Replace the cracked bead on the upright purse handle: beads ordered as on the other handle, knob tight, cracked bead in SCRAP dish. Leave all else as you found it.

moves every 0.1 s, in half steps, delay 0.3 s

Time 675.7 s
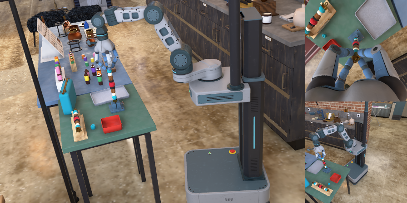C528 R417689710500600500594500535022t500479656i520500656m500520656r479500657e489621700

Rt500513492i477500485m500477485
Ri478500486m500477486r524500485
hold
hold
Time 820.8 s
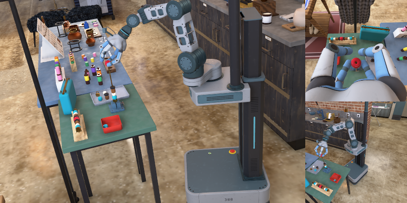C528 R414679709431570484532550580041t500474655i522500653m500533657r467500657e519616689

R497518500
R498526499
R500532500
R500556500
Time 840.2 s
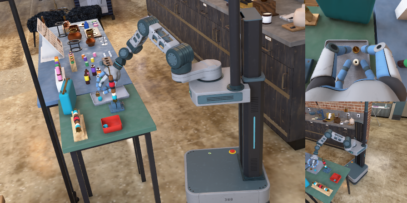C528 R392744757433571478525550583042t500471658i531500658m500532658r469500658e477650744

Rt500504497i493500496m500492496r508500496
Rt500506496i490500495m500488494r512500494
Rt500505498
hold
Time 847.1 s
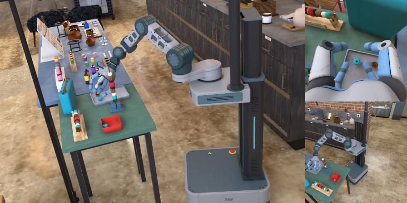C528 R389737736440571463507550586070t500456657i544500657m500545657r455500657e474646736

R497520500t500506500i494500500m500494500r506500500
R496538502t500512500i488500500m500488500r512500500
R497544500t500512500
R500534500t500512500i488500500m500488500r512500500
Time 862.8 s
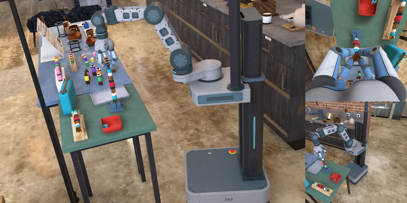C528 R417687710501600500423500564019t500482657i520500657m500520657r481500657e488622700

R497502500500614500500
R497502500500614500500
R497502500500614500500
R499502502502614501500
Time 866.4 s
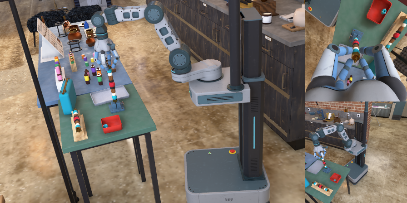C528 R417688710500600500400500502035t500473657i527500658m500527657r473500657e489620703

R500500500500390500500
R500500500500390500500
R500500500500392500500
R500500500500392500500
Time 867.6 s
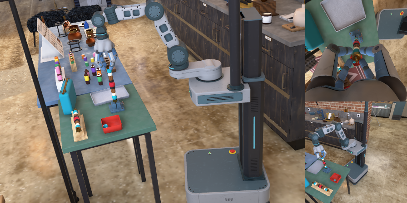C528 R417688710500600500579500438035t500473657i527500658m500527657r473500657e489619713

R500500500499476502500
hold
hold
hold
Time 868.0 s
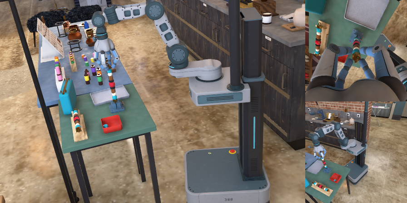C528 R417688710500600500600500492035t500473657i527500658m500527657r473500657e489619715

R500500500500508500500t500510500i494500500m500490500r511500500
R500500500500514500500
R500500500500514500500t500505500i494500500m500495500r507500500
R500500500500512500500i494500500m500500499r499500500
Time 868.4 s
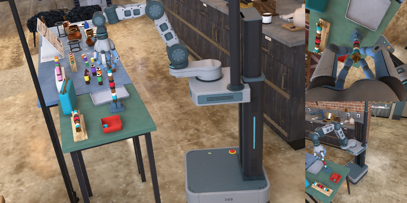C528 R417688710500600500600500492035t500473657i527500658m500527657r473500657e489619715

R500500500500514500500t500503499i497500499m500495498r504500499
R500500500500524500500t500507497i492500496m500489495r510500495
R500500500500556500500t500509496i490500494m500486494r514500494
R500500500500590500500
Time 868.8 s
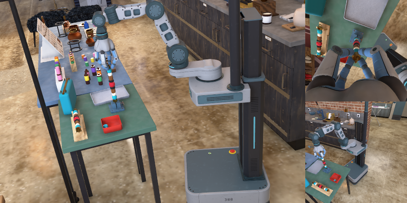C528 R417688710500600500599500483023t500480658i521500658m500522658r479500658e489619715

R500500500500606500500i490500495m500487494
R500500500500610500500t500509496i488500494m500485493r514500493
R500500500500610500500t500510496i486500494m500484493r515500493e499502476
R498500499500610500500i486500493m500483492r516500492
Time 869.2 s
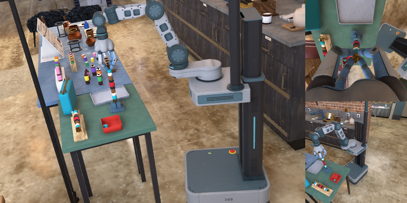C528 R417688710500600500584500446020t500481657i520500657m500521658r481500657e489619713

R498500499501610498500
R498500499500610500500t500510495
R498500499500610500500
R498500499500610500500
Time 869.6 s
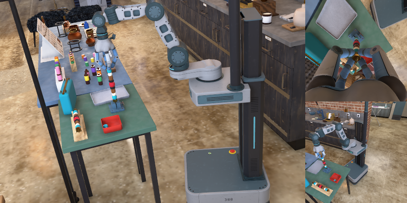C528 R417688710499600500519500402020t500481657i520500657m500520657r481500657e489619709

R498500499500610500500
R498500499500610500500
R498500499500610500500
R498500499500610500500
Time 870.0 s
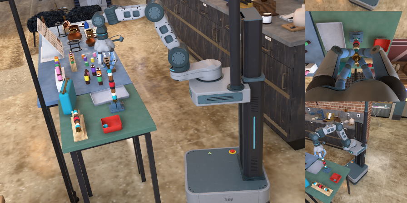C528 R417688710500600500442500418020t500481657i520500657m500520657r481500657e489620706

R497500498500610500500
R497500498500610500500
R496500499500610500500
R497500500500610500500
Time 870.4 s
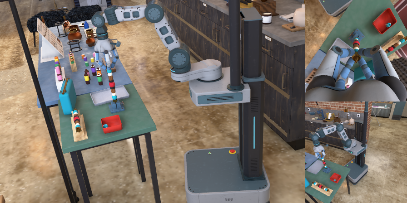C528 R417688710500600500400500496020t500481657i520500657m500520657r481500657e489620703

R497500500500610503500
R497500500500610503500
R497500500500610500500
R497500500500610500500
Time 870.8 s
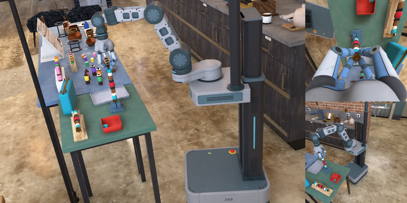C528 R417688710501600500421501562020t500481657i520500657m500520657r481500657e488621701

R497500500500610500500
R497500500500610500500m499484492
R497500500500610500500e498508486
R497500500502610501500m499484492
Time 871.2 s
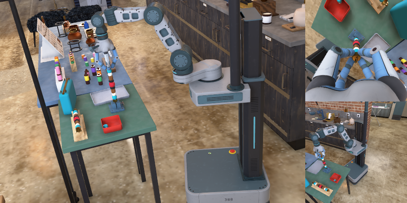C528 R417688710501600500490500600020t500481657i520500657m500520657r481500657e488622699

R499500502502610501500m499484493
R499500502502604501500m499484492
R499500502500566500500m499484493
R499500502500524500500m499484492
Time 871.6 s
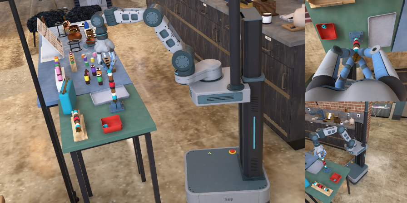C528 R417688710501600500565500576020t500481657i520500657m500520658r481500657e488623697

Rt500509497i489499495m499486494r514499494
Rt500510496i487499494m498484493r516499492
Rm498483492
R499500502500496500500t500505497i493500497m499491496r509500496
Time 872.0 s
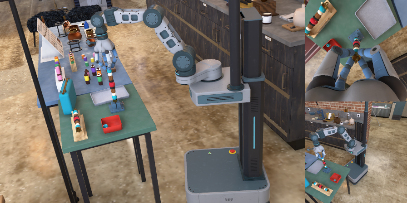C528 R417688710501600500594500535020t500481657i520500657m500520658r481500657e488624696

R499500502500488500500t500500499i500500499m500500499r500500499
R499500502500476500500t500498500i502500500m500502500r498500500
R500500500500464500500t500496500i504500500m500504500r496500500
R500500500500442500500t500493500i507500500m500506500r494500500
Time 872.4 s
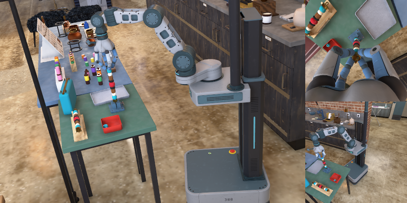C528 R417688710501600500593500537020t500481657i520500657m500521658r481500658e488624697

R500500500500416500500t500493500i505500500r494500499
R500500500499398502500t500496500m500503499
R500500500499392502500r498500500
R502500501500390500500
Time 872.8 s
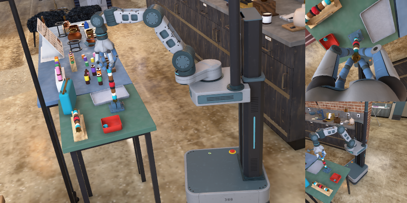C528 R417688710501600500580500560028t500477657i524500657m500524658r477500658e488623697

R500500500500390500500
R500500500500392500500
R500500500500392500500r501500500
R500500500500392500500
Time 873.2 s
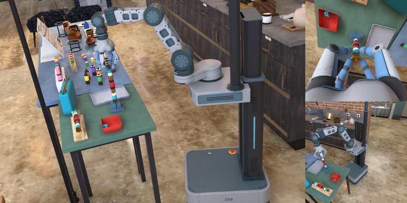C528 R417688710500600500505500600035t500473657i527500657m500527657r472500657e488622699

R500500500500392500500
R500500500500392500500
R500498500500392500500
R502500501501392498500e499500504
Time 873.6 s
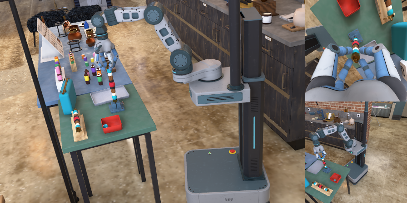C528 R417688710500600500440500580035t500473657i527500657m500527657r473500657e489621701

R502500501501392498500
R498500499500390500500
R500500500500390500500
R502500501500392500500
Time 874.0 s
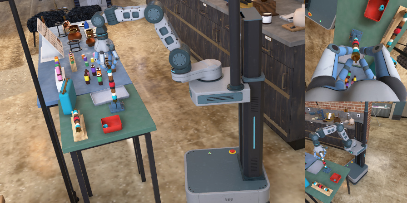C528 R417688710500600500401500512035t500473657i527500657m500527657r473500657e489620703

R500500500500392500500
R499498502500392500500
R499500502500392500500
R500500500500392500500
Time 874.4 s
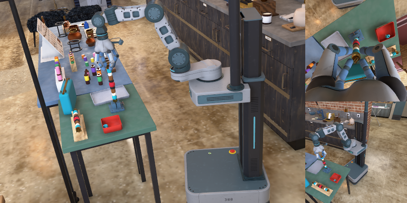C528 R417688710500600500429500430035t500473657i527500657m500527657r473500657e489620706

R501500498500392500500
R500500500500392500500e498500509
R500500500500392500500
R500500500500392500500
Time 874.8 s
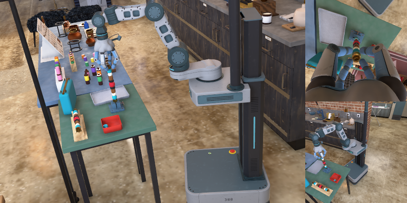C528 R417688710500600500491500400035t500473657i527500657m500527657r473500657e489619709

R500500500500390500500
R500500500500390500500
R500500500500392500500
R502500501500416500500
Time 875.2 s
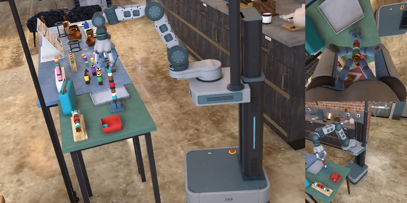C528 R417688710500600500565500424035t500473657i527500657m500527657r473500657e489619711

R502500501500458500500
R500500500
hold
hold
